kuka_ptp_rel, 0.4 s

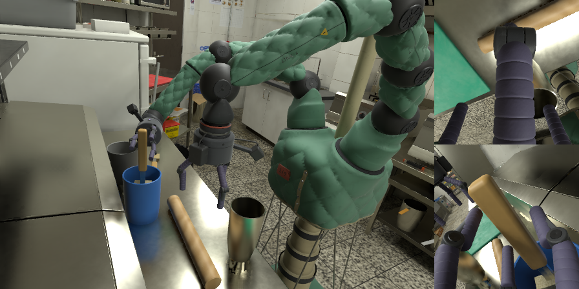R joints 19 48 30 59 79 75 38, 681 -101 236, 34 94 1, 94 -34 0, 57. L joints -6 36 9 82 -24 56 20, 600 154 232, 0 0 -100, 0 -100 0, 102. Torso joints 328. Camera 843 596 579, -45 -79 -41, -89 45 10

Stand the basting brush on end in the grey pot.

R: PTP_REL {A1 2.06, A2 -1.69, A3 0.08, A4 1.16, A5 -1.65, A6 1.34, A7 0.07}
R: GRIP(57.1)
L: PTP_REL {A1 -0.03, A2 -0.06, A3 0.02, A4 0.06, A5 -0.02, A6 -0.03, A7 0.04}
